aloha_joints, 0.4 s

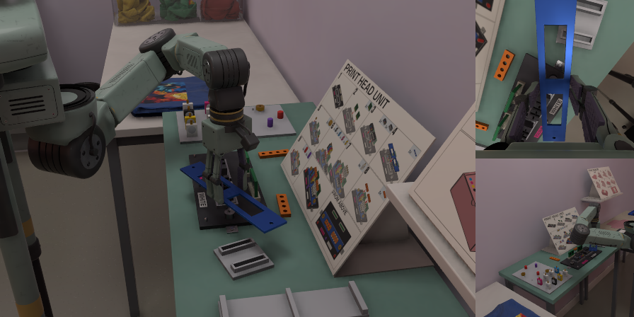R joints -46 102 66 134 65 98 -16, 511 -127 88, 0 -1 -100, -97 -25 0, 53. Torso joints 617. Base. Camera 182 -994 644, 33 82 -47, 93 -38 -1
[-0.807, 1.780, 1.145, 2.333, 1.126, 1.713, -0.285, 0.45, 0.617, 0.000, 0.000, 0.000]

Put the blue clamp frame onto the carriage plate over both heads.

[-1.121, 1.777, 1.140, 2.334, 1.123, 1.721, 0.363, 0.37, 0.616, 0.000, 0.000, 0.000]
